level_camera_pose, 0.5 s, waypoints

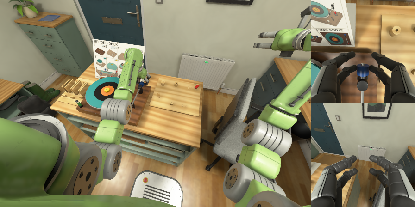R 471 255 518, 3 45 89, 100 0 -4, 30, tips 18 -23 147, 18 23 147, -18 23 147, -18 -23 147. L -93 587 621, 8 95 29, 96 0 -26, 38, tips 19 27 147, 18 -27 147, -18 -23 145, -18 23 145. Base. Head 15 54. Camera 706, 0 81 59, 100 0 0
R618564379503545589600500496030t500500500i500500500m500500500r500500500 L477647405508595529596500474038t500500500i500500500m500500500r500500500 B500500500 E500500

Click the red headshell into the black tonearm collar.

L477647405508595530596500474045t500504500i500497500m500492501r500508502
